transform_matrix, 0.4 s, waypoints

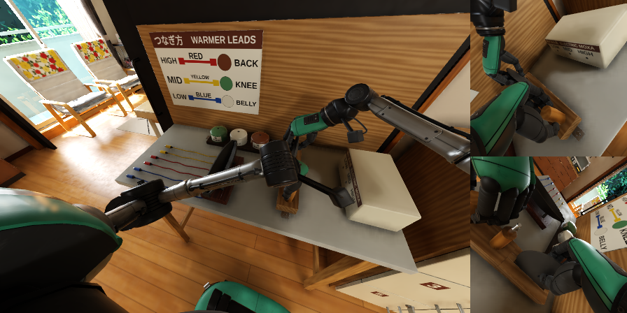R 595 10 93, 21 6 -98, -18 98 2, 12, tips 16 34 124, 23 62 126, 4 60 125, -12 56 122, -28 58 109. L 421 0 75, 0 0 -100, -96 29 0, 29, tips 16 -24 124, 21 -69 125, 4 -68 125, -12 -67 122, -28 -72 109. Base. Camera 140 33 465, 64 30 -70, 38 -92 -5
right matrix: -0.961 -0.182 0.208 0.595 -0.174 0.983 0.058 0.010 -0.215 0.020 -0.976 0.093; gripper: 0.012; thumb: 0.016 0.034 0.124; index: 0.023 0.062 0.126; middle: 0.004 0.060 0.125; ring: -0.012 0.056 0.122; little: -0.028 0.058 0.109
left matrix: -0.286 -0.958 0.004 0.421 -0.958 0.286 0.004 0.000 -0.005 -0.002 -1.000 0.075; gripper: 0.029; thumb: 0.016 -0.024 0.124; index: 0.021 -0.069 0.125; middle: 0.004 -0.068 0.125; ring: -0.012 -0.067 0.122; little: -0.028 -0.072 0.109
base: 0.000 0.000 0.000

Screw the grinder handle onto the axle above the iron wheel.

right matrix: -0.958 -0.199 0.205 0.594 -0.185 0.979 0.089 0.010 -0.218 0.047 -0.975 0.101; gripper: 0.000; thumb: 0.016 0.069 0.107; index: 0.020 0.039 0.116; middle: 0.005 0.048 0.120; ring: -0.012 0.050 0.119
left matrix: -0.286 -0.958 0.005 0.421 -0.958 0.286 0.003 0.000 -0.005 -0.004 -1.000 0.075; gripper: 0.008; thumb: 0.015 -0.030 0.124; index: 0.021 -0.068 0.125; middle: 0.004 -0.060 0.125; ring: -0.012 -0.057 0.122; little: -0.028 -0.064 0.109
